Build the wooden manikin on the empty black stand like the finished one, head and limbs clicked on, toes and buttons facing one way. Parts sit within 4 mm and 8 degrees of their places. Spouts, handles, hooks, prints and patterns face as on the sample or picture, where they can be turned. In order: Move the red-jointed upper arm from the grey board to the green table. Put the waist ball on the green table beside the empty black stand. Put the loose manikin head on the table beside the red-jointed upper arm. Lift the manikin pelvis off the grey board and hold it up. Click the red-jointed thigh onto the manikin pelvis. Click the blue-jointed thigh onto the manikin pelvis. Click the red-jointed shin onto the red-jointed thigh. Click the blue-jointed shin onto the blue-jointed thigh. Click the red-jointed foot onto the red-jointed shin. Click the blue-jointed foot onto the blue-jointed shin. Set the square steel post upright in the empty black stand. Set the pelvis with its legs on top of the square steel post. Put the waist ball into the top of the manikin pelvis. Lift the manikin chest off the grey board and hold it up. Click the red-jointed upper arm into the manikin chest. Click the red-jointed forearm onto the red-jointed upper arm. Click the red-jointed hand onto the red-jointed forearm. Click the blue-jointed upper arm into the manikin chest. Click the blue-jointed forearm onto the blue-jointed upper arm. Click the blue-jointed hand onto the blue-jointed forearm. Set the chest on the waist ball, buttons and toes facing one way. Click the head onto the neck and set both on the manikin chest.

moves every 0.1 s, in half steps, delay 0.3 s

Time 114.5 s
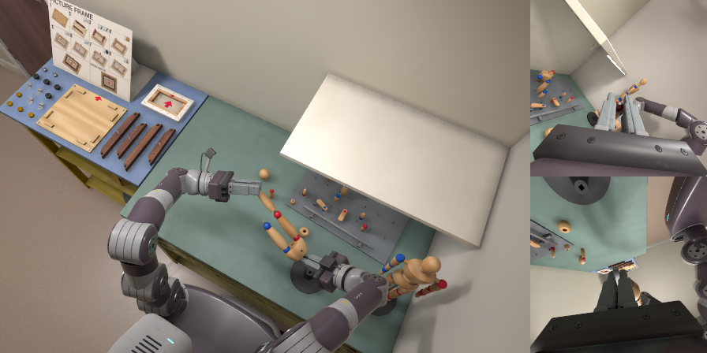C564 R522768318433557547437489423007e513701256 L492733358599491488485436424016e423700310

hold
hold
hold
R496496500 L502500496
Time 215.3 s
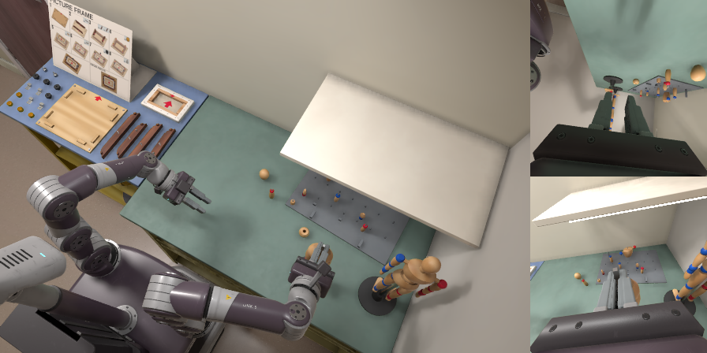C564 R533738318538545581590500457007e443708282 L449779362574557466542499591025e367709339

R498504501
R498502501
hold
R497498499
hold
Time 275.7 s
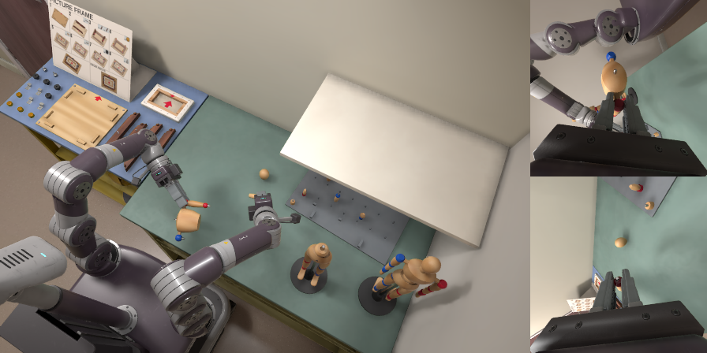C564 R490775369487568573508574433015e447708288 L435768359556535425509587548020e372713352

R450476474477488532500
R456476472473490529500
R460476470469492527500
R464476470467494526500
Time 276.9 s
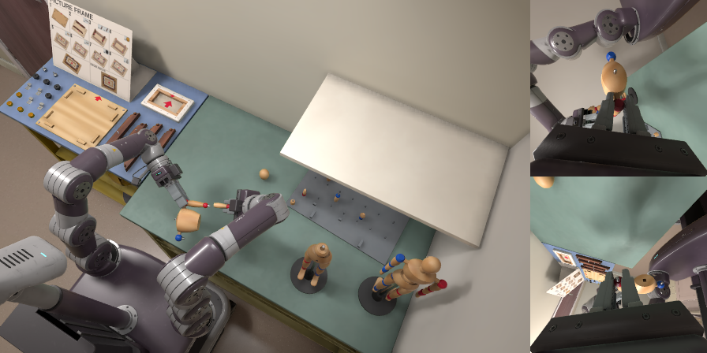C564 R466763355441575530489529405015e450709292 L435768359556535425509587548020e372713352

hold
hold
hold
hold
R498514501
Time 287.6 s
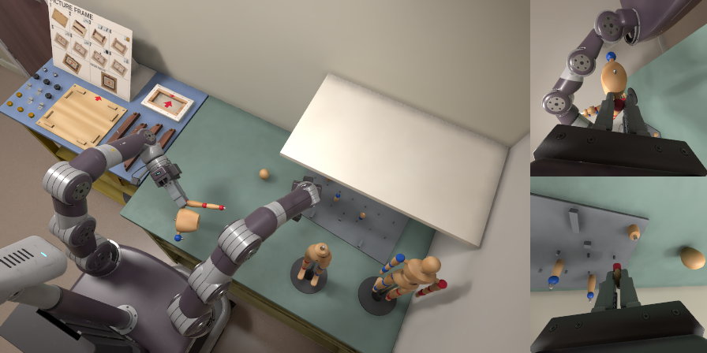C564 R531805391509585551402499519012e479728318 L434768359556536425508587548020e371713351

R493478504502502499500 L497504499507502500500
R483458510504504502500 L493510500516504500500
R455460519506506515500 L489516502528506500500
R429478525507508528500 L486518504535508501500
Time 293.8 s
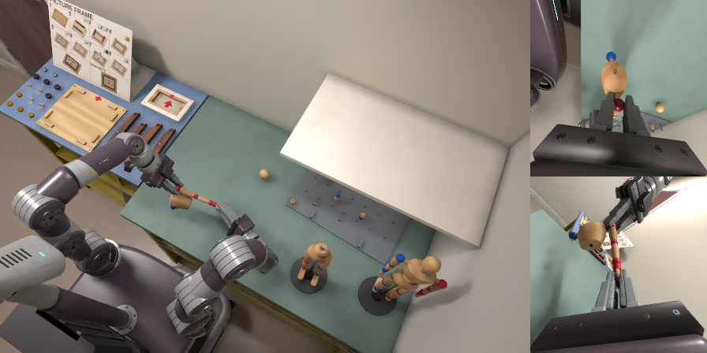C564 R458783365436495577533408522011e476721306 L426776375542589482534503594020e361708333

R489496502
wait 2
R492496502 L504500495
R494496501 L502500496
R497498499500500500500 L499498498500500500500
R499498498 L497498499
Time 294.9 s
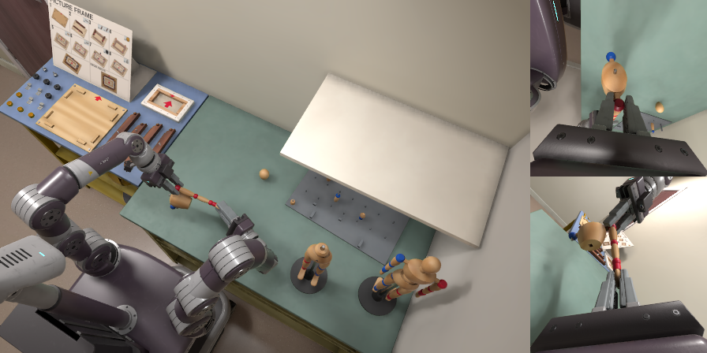C564 R458783365436496577533408522011e475721306 L426775375542589482534503594020e361708333

hold
hold
R502500496499500498519
hold
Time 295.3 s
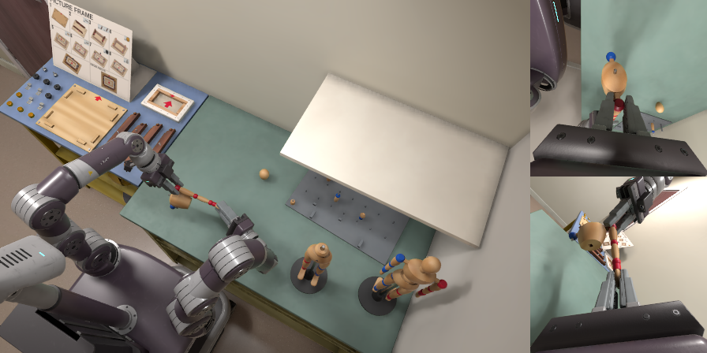C564 R458783365436495577533408522011e475721306 L426775375542589482534503594020e361708333

R501498497
hold
R507498492 L490500506500498500500
R518500476 L474502522498492501500
R517498469506502499500 L450504538494484501500
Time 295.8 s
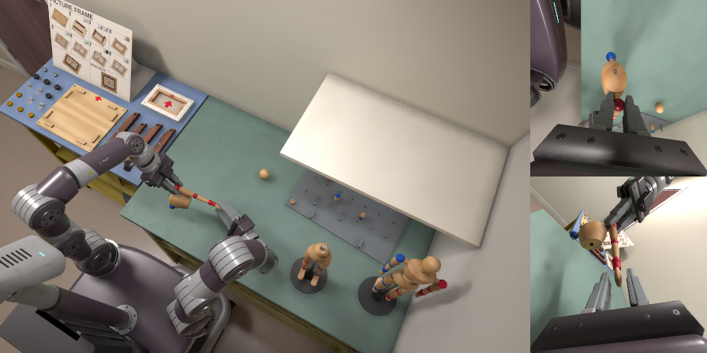C564 R458783365436496577532408522030e475721306 L426775376541589483534503594020e361708333

R505490476516504495500 L431510552488474503500
R478484499523506491500 L420514553483466503500
R451482531527510487500e472502523 L423518547480464502500
R429484548529512486500e454506536 L427520538478466501500e498506513
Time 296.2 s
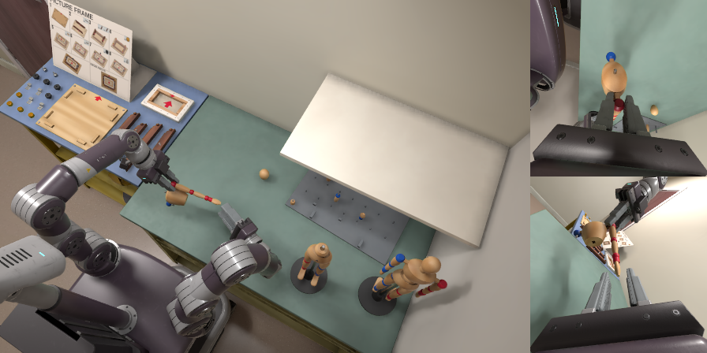C564 R461783361437495577532407521030e477721304 L421776380542589483529505596020e361708333

R419488552528512484500e443508538 L435518528478466499500e496504530
R416494546524514481508e439506535 L443516521476466495500e495500531
R416500539520514479500e436506530 L449516516475468493500e492502530
R419506531517514478500e435508524 L456516512477468492500e491506528
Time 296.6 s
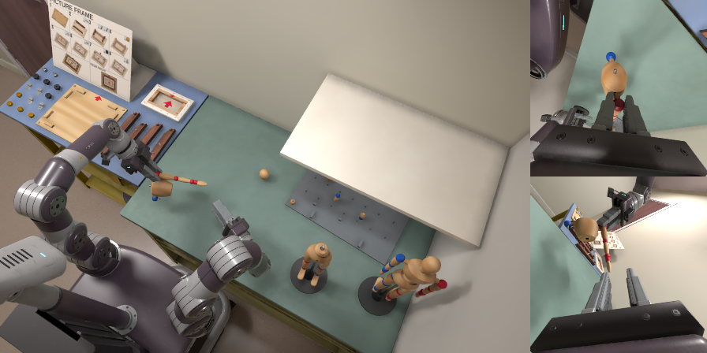C564 R453780366441486580525403502030e473722307 L405779390546587482505518598020e361709338

R420510526515514478500 L461516509476468491500e490506527
R426510524511512480500 L465514507477470488500e487508526
R437510527506510483500 L468512505476470486500
R452504528505506488500 L471512503478470485500
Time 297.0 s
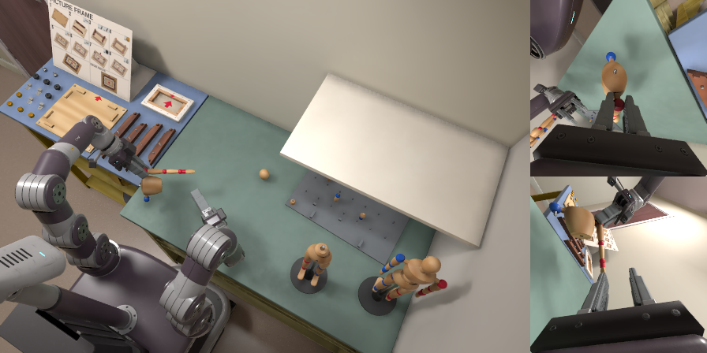C564 R434780375447482583508402483038e457724315 L393783394556580479481537591020e358710345

R468500525 L478510501478472485500
R484498516 L480508502478472483500
L485506502477472481500
L487506501479472480500
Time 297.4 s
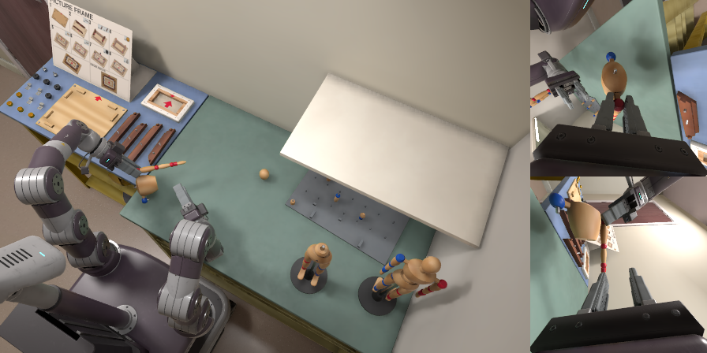C564 R423782380450483585496402478038e449724318 L387786395567571479469552579020e356711348

L489504502479474480500
L492502502480474477500
L496502505481474476500
L496500505483474475500
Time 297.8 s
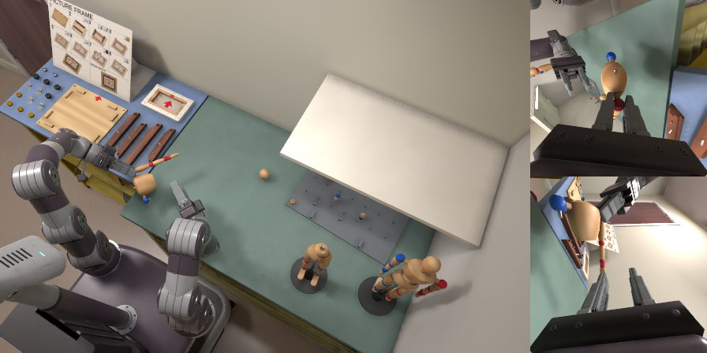C564 R421782383450483585496402478038e448724319 L384788396580558484463568563020e351713353

L499498505483476475500
L501496506484474472500
L503496510484474472500
L503496510486476471500
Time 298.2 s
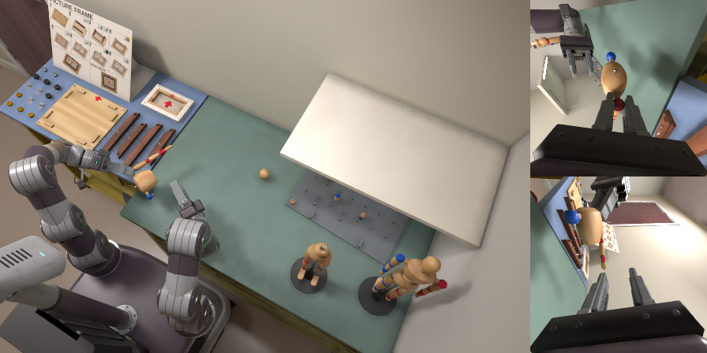C564 R421782383450483585496402479038e448724319 L382789398592540495466584543020e345716358

L506494510487476470500
L509492511489474469500
L510492510492474470500
L513492511493474472500
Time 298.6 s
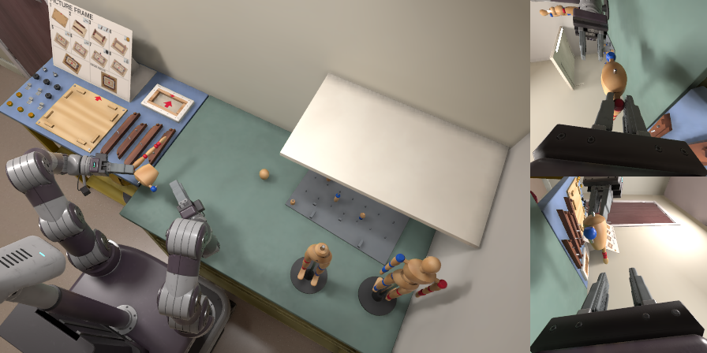C564 R421782383450483585496402478038e448724319 L382788400597523506476592530020e342718362

L518492511495472471500
L526492508498472473500
Re501500502 L532492503503474477500e513522518
L531494498504480484500
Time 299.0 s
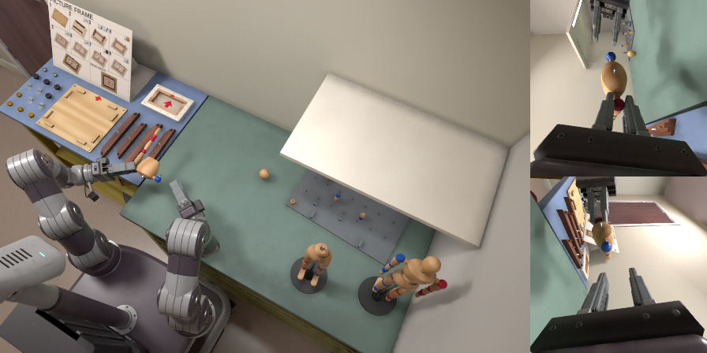C564 R421782383450484585496402479038e448724319 L384787403597503524492598520020e339722366

L527496494507486492500
L517496493505492497500
R499498498 L509496495
L502498496
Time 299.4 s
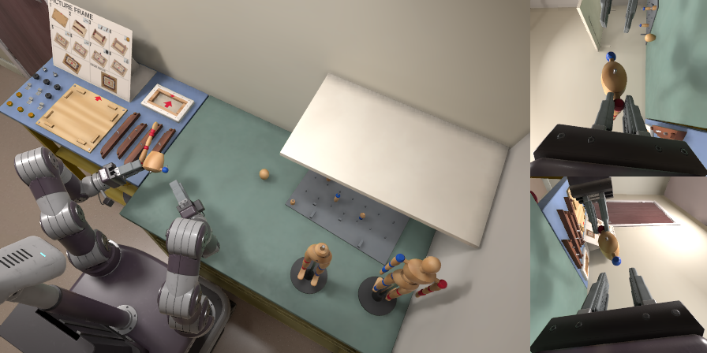C564 R421782383450484585496402479038e448724319 L390786404590487541505598521020e341727370

hold
hold
hold
hold
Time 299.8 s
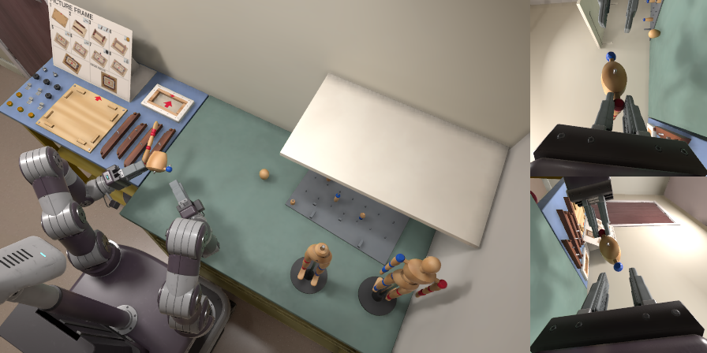C564 R421782383450483585496402478038e448724319 L392786403589485544505597523020e343727371

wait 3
R503500498499500498500 L503498498
hold
R502498496
hold
hold
R493496516
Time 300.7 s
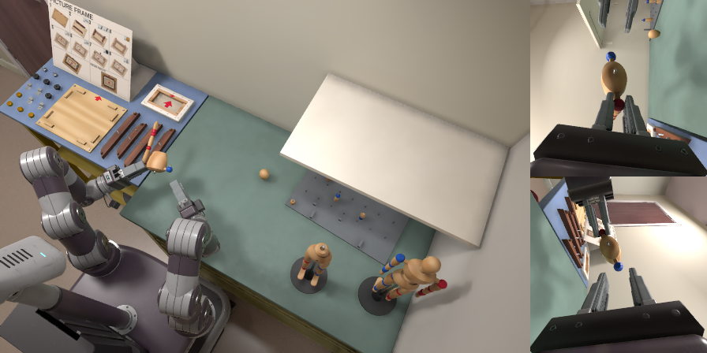C564 R421782383450484585495402479038e448724319 L392786403589485544505597523020e343727371

R484494532502502499500
R478492543501502497500
R478490543
R481490539
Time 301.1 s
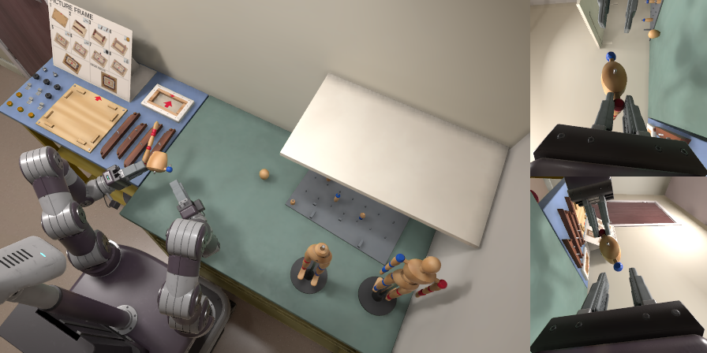C564 R421782384450484585495402479038e447724319 L392786403589485544505597523020e343727371

R484492532
R486494524
R490494515
R497496506
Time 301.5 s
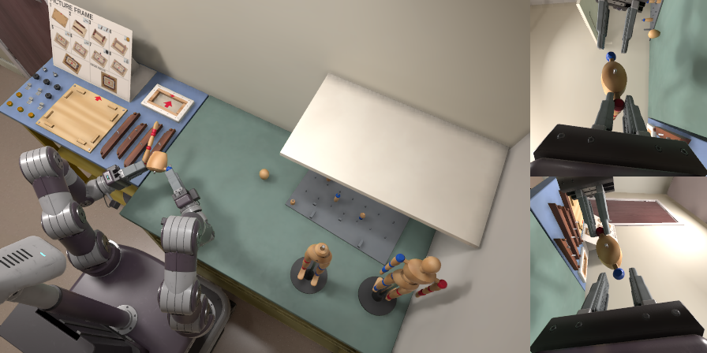C564 R416780393450485585494402479038e444724321 L392786403589485544505597523020e343727371

R498496501
hold
hold
R501498497500500500462
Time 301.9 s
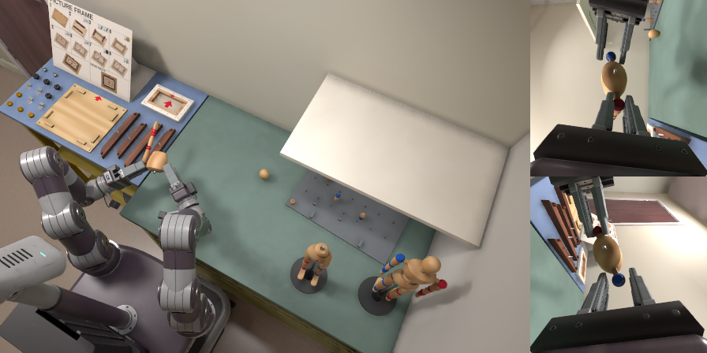C564 R414780397451485586493402479038e442724322 L392786403589485544505597523020e343727371

hold
hold
hold
hold
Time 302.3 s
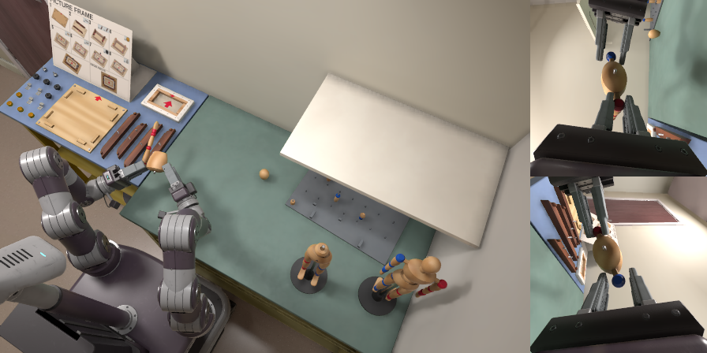C564 R414780397451485586493402479022e442724322 L392786403589485544505597523020e343727371

hold
L501498497500500500518
hold
hold
hold
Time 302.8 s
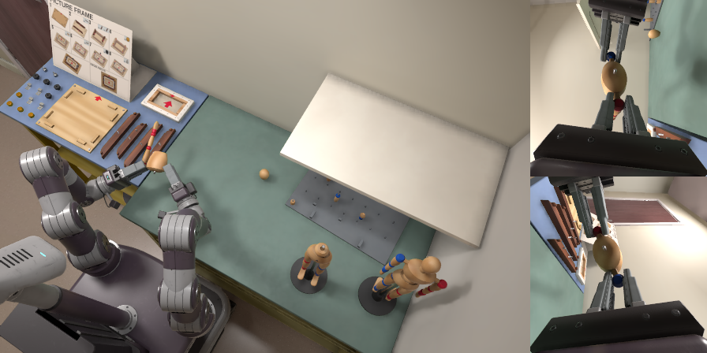C564 R414780397451485586493402479020e442724322 L392786403589485544505597523020e343727371

L493498495
L479502487
R501498497 L472498472502506499500
L478490457502514499500
L499480450502522499500
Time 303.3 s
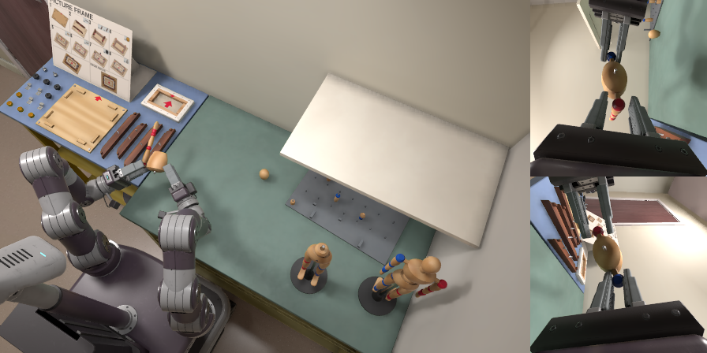C564 R414780397451485586493402479020e442724322 L392786403589485544505597523038e342727370

L526474450502528499500
L544470452502532499500
L551470452500534500500
L549472453500534500500
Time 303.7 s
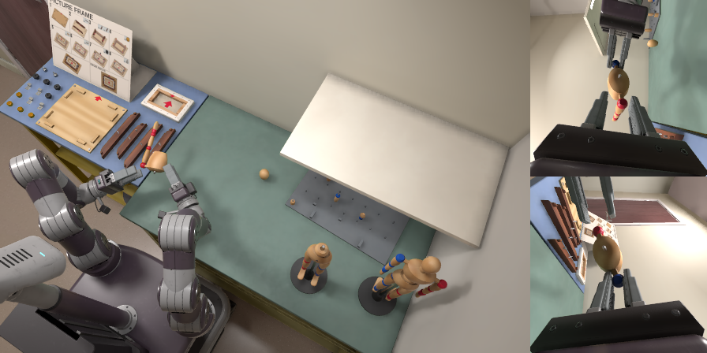C564 R414780397451485586493402479020e442724322 L388785396592484536508597523038e338726367

L545476458501530502500
R501498497 L535480464501522502500
L523486473500516500500
L512492484
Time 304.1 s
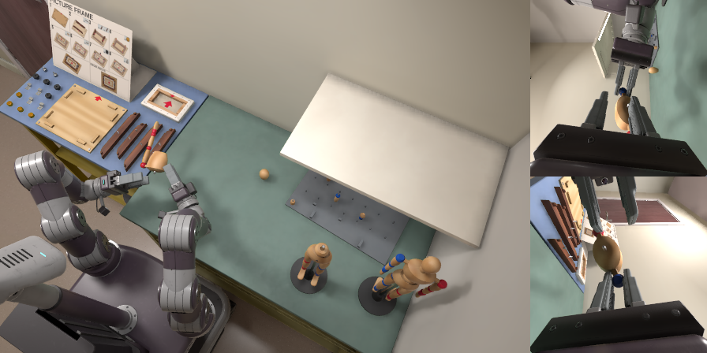C564 R414780397451485586493402479020e442724322 L397779387598484514513597521038e345722364

L504496495500504500500
hold
hold
hold
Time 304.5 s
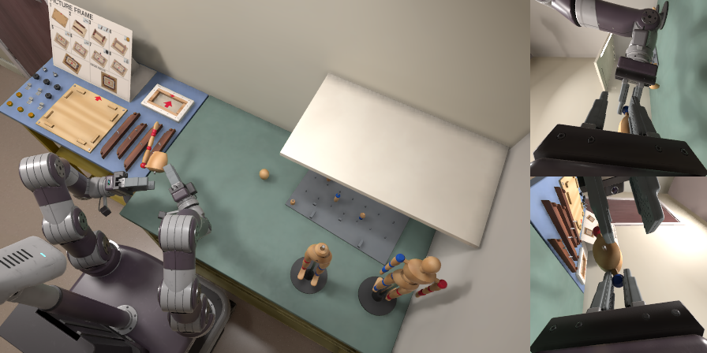C564 R414780397451485586493402479020e442724322 L403776381599485502515597519038e350720362

R501496497 L501496497
R501488497e499488498 L501488497e500490500
R501476497e500476500 L501476497e500478500
R501464497e499464503 L501464497e499466503
R501456497e499456498 L501456497e499458498
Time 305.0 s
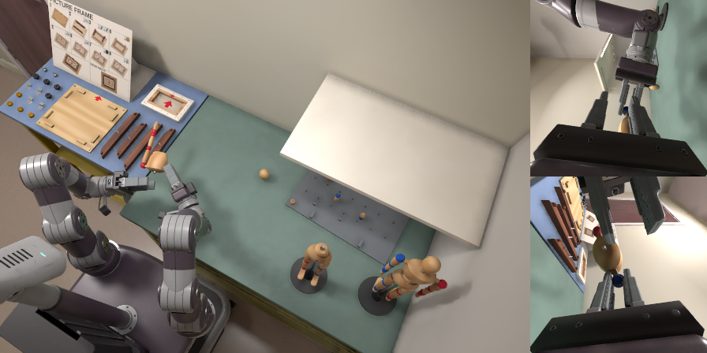C564 R414780397451485586493402479020e442724322 L403776381599485502515597519038e350719362

R501444497e499450491 L501446497e501450490
R501446497e499450491 L501446497e502452492
R501448497e500452496 L501448497e501452495
R500452500e500454500 L499454498e500456500
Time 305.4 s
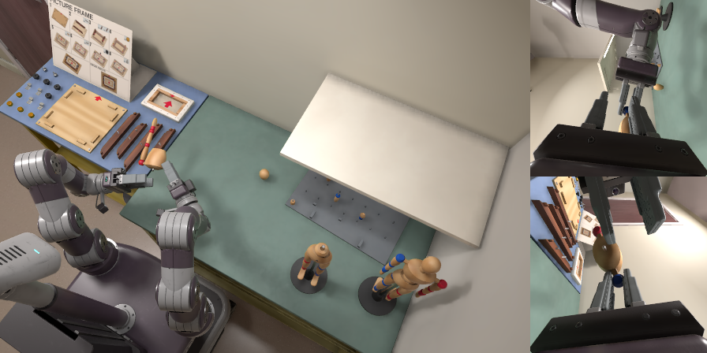C564 R414773397451485586493402479020e442718322 L403769381599485502515597519038e350713361

R500454500e498456501 L499456498e500458500
R501458497e499458503 L502458499e499458503
R501458497e499458503 L502456499e499458503
R501456497e500456500 L501456497e500456500
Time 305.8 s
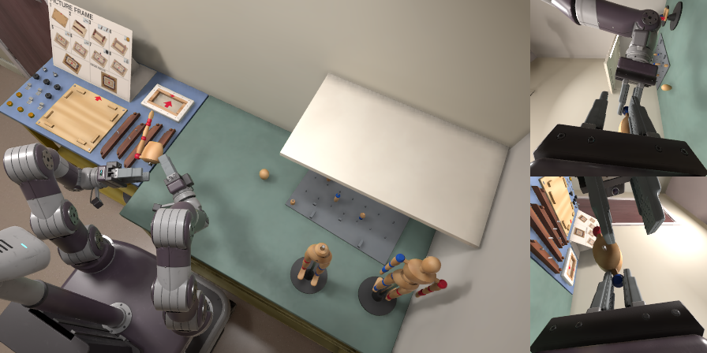C564 R414762397451485586493402479020e442707320 L403759381599485502515597519038e350703360

R501456497e500458500 L501458497e498458501
R501456497e500458500 L501456497e500458500
R501456497e500458500 L501456497e500458500
R501456497e498456501 L501456497e500458500
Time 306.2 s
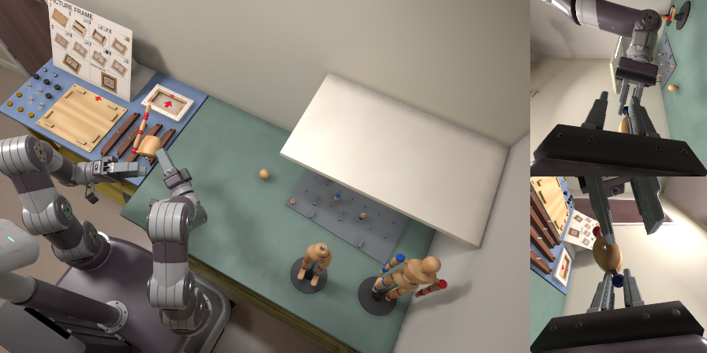C564 R414754397451485586493402479020e442699320 L403750381599485502515597519038e350694360

R501456497e498458501 L501458497e498458501
R502456499e498458501 L501458497e498458501
R501456497e498458501 L501456497e498458501
R501456497e499458503 L501456497e498458501
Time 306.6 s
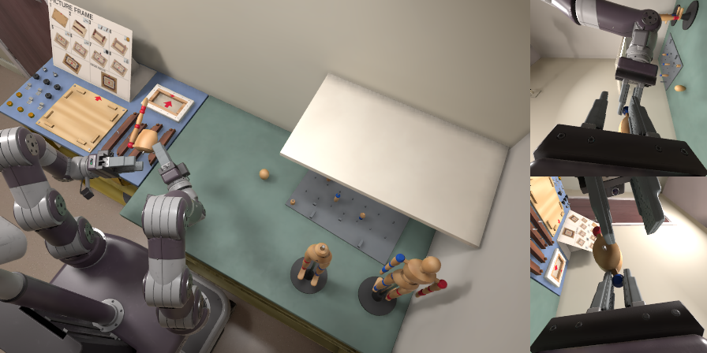C564 R414745397451485586493402479020e442690320 L403741381599485502515597519038e350685360

R501460497e499460505 L501460497e499460505
R501470497e500468512 L501470497e496468514
R501482497e499480510 L501482497e497480511
hold
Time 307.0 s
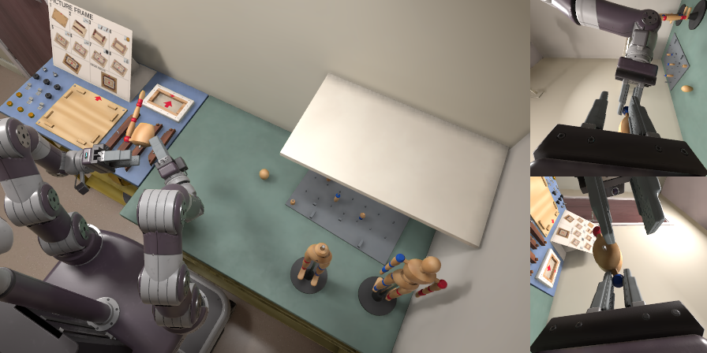C564 R414735397451485586493402479020e442679321 L403731381599485502515597519038e350674360

hold
R501496497
hold
hold
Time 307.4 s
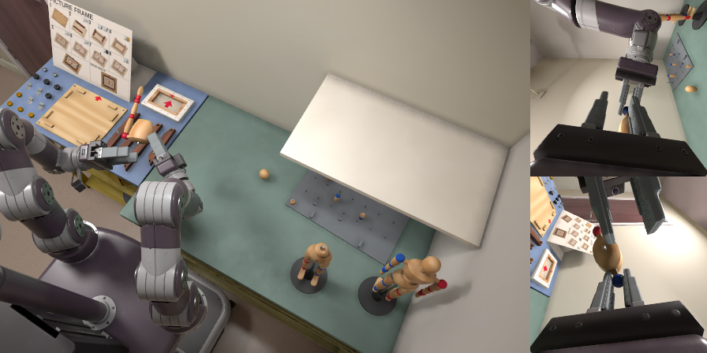C564 R414732397451485586493402479020e442677322 L403729381599485502515597519038e350672362

B500497500
B500489500
B500477500
B500464500
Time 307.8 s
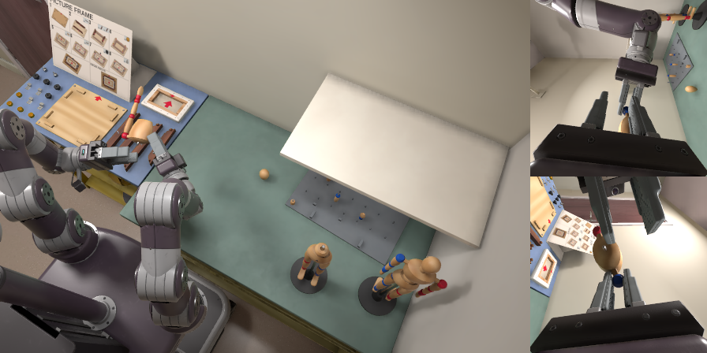C564 R414732397451485586493402479020e442677322 L403728381599485502515597519038e350672362

B500452501
B500443501
B500437501
B500434500
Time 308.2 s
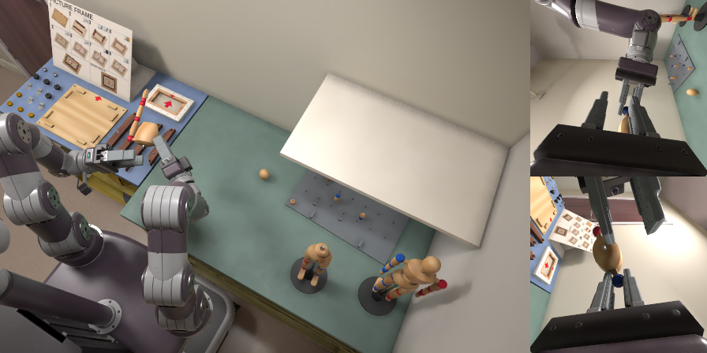C564 R420732393451485586493402479020e450677318 L409728378599485502515597519038e357672357

B500434501
R499498498 B500436501
B500440501
B500449500
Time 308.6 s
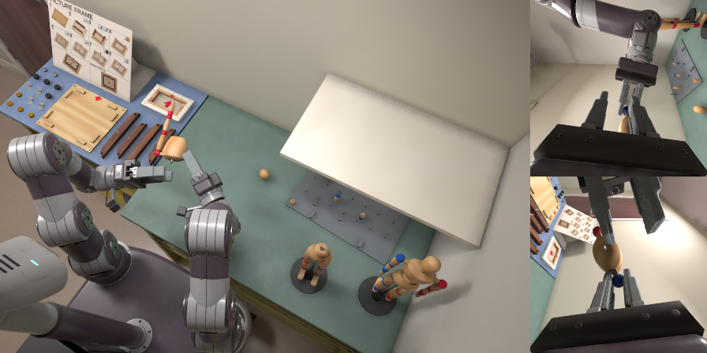C564 R443732381450485586493402479020e472677306 L432728365599485502515597519038e379672345

B500458500
B500470500
B500484500
hold
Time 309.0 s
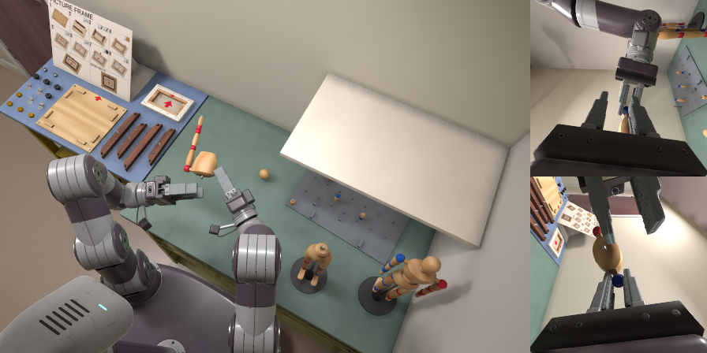C564 R465732369450485585494402479020e493677294 L455728353599485502514597519038e400672333

L490500503
hold
hold
hold
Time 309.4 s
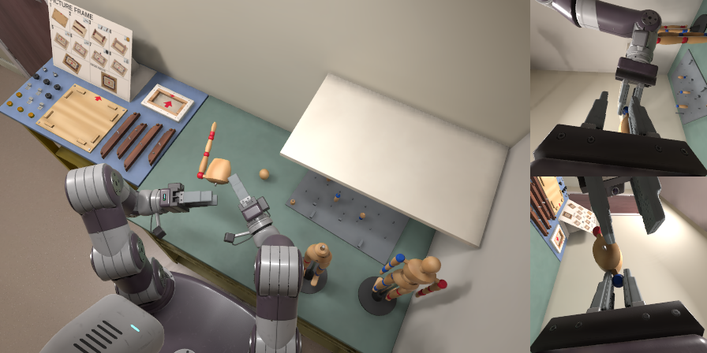C564 R473732364450485585494402479020e500677290 L462728349599485502514597519038e408672329

R515486482497500499500 L510510494506504506500
R528472468496502498500 L512524493510506513500
R554456462 L517540490515510519500
R578444460500504500500 L521552488522514522500
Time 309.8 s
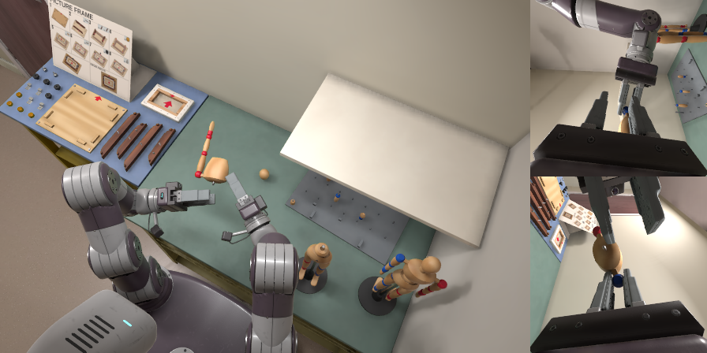C564 R472732365450485585493402479020e500677290 L461728349599485502515597519038e408672330

R596438466500506500500 L524560489526518525500
R602440474503508501500 L522560490525518527500
R604442477505506501500 L518558492527518526500
R605444474507506500500 L515558494527518524500
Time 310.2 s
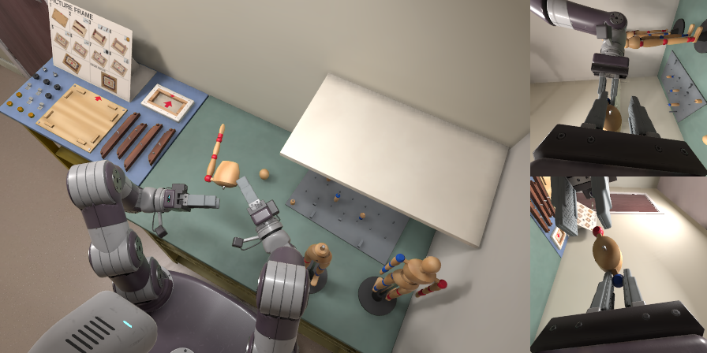C564 R484723357452488587492402482020e506668273 L465738348600499492504595531038e410674333

R602442469 L510558494526518522500
R598442462503504498500 L509556495526518522500
R591440454502502499500 L507552496528520521500
R581438449500500500500 L507552496528520521500
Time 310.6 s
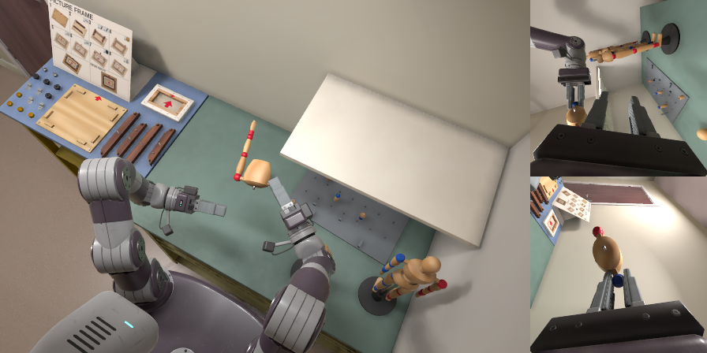C564 R503712353455485588491403479020e508666266 L468749347597516482494588546038e413675335

R556434445498494501500 L504552500529520518500
R530434448499492503500 L504550502529522518500
R506448462499492503500 L502550503528522516500
R490464478501494502500 L501548506528522516500
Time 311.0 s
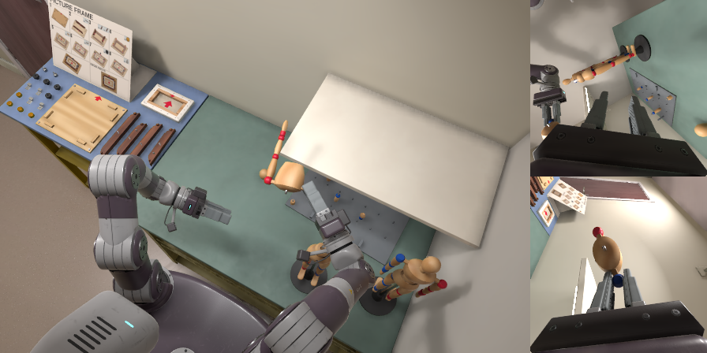C564 R522701344455485588491403479020e509664259 L470761346590534474490576564038e417677338

R490480490503496501500 L500548507530522515500
L501544509530522515500
L502544511529522514500
L503542512529524514500
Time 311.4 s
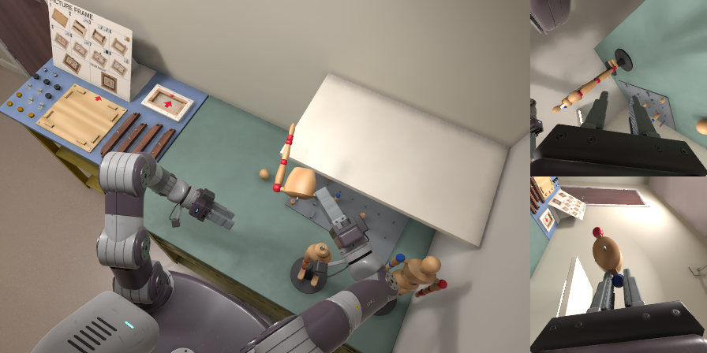C564 R525690336451486586493402480020e504662254 L471773348579552468494559581038e422679341

L502540515530524513500
L500538516530524513500
L501536518529524511500
L504536519528524512500
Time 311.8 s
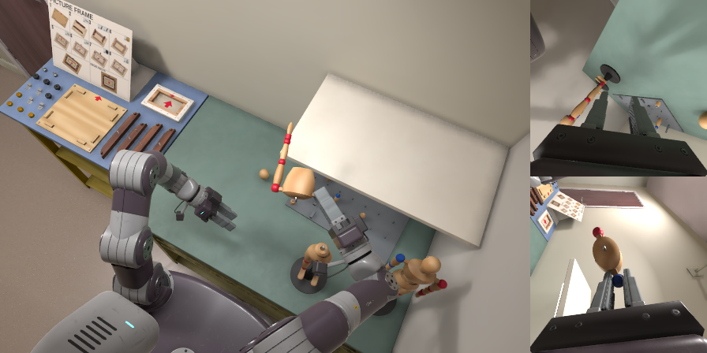C564 R525690336450485585493402479020e504662254 L472781350569564467503543590038e425681342

L506534522528526512500
L507532524529526511500
L505530525530526508500
L507528524528526509500
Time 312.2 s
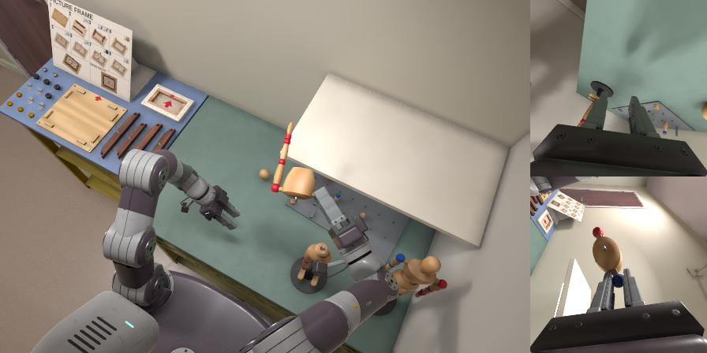C564 R525690336450485586493402479020e504662254 L472789354558576471517524596038e430683343

L508526526528526509500
L511524528528526509500
L512524530527526507500
L515522530529526506500
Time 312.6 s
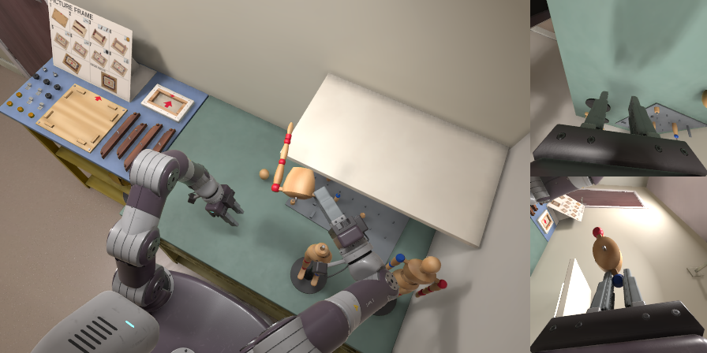C564 R525690336450485586493402479020e504662254 L474796359547585477534507594038e435685344

L517518529529526506500
L517516529528526509500
L520516530528526509500
L522514531529526506500
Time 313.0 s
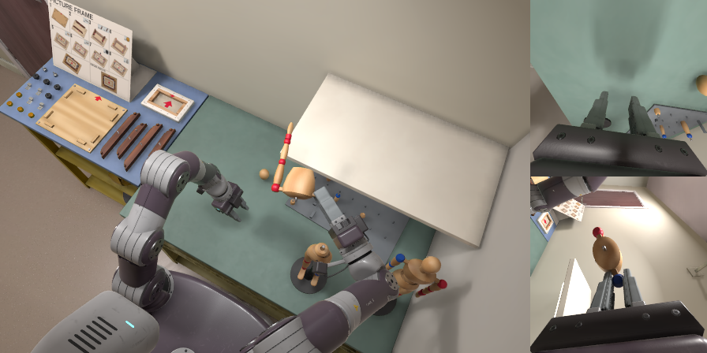C564 R525690336450485586493402479020e504662254 L477801366538591486552491585038e440687345

L525512532529528506500
L527508531529528506500
L530506531529526506500
L531506530528526505500
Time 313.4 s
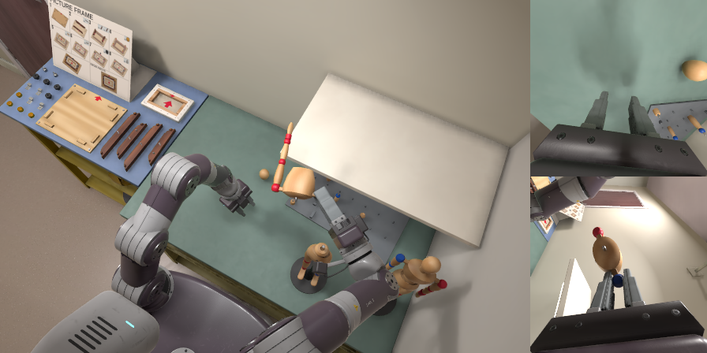C564 R525690336450485586493402479020e504662254 L482806373530595500570478568038e447691344

L533504529526526506500
L536500530527526507500
L539498528529526506500
L543498526530526504500
